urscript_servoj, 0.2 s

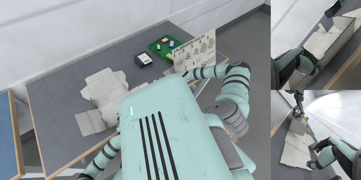R joints 46 78 -80 92 6 36 32, 456 -285 75, 32 39 -86, 36 79 49, 40, tips 13 13 104, 17 65 105, 3 66 105. L joints 22 22 -58 121 20 -109 99, 363 38 52, 15 0 -99, -99 4 -15, 0, tips 13 -31 103, 16 -41 103, 3 -41 103. Torso joints 281. Base. Camera 57 69 842, 49 -23 -84, -49 -87 -5
servoj([0.7955, 1.3537, -1.3915, 1.6065, 0.0976, 0.6303, 0.5661]) # right
rq_move(129) # right
set_thumb([0.013, 0.013, 0.104]) # right
set_index([0.017, 0.065, 0.105]) # right
set_middle([0.003, 0.066, 0.105]) # right
servoj([0.3844, 0.3753, -1.0113, 2.1088, 0.3475, -1.9110, 1.7222]) # left
rq_move(255) # left
set_thumb([0.013, -0.031, 0.103]) # left
set_index([0.016, -0.041, 0.103]) # left
set_middle([0.003, -0.041, 0.103]) # left
set_torso([0.281])
set_base([0.000, 0.000, 0.0000])

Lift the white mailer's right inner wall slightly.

servoj([0.6859, 1.2348, -1.3318, 1.4329, 0.0980, 0.7735, 0.4245]) # right
set_middle([0.003, 0.065, 0.105]) # right
servoj([0.3863, 0.3797, -1.0141, 2.0955, 0.3475, -1.8962, 1.7230]) # left
set_thumb([0.014, -0.056, 0.091]) # left
set_index([0.017, -0.027, 0.096]) # left
set_middle([0.004, -0.035, 0.100]) # left
set_base([0.000, 0.000, -0.0001])
